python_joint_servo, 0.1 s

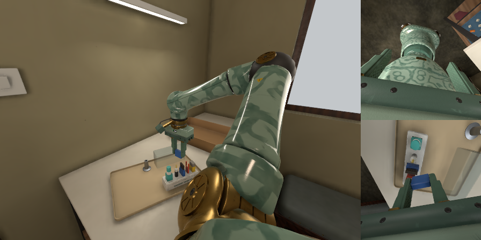R joints 53 137 -63 114 141 -76 119, 245 -592 134, 0 0 -100, 88 -47 0, 33. L joints 144 21 -92 120 164 -98 125, 325 35 236, -12 -1 -99, 0 -100 1, 110. Torso joints 180. Base. Head -81 21. Camera 157 -92 471, 15 -92 -36, -99 -16 0
right.servo_j([0.926, 2.398, -1.097, 1.990, 2.465, -1.320, 2.068])
right.gripper.move(0.033)
left.servo_j([2.522, 0.364, -1.606, 2.102, 2.858, -1.710, 2.190])
left.gripper.move(0.110)
torso.move(0.180)
base.move(0.000, 0.000, 0.000)
head.move(-1.407, 0.363)

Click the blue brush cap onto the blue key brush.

right.servo_j([0.994, 2.423, -1.146, 2.036, 2.434, -1.336, 2.364])
right.gripper.move(0.024)
left.servo_j([2.520, 0.365, -1.607, 2.102, 2.856, -1.709, 2.190])
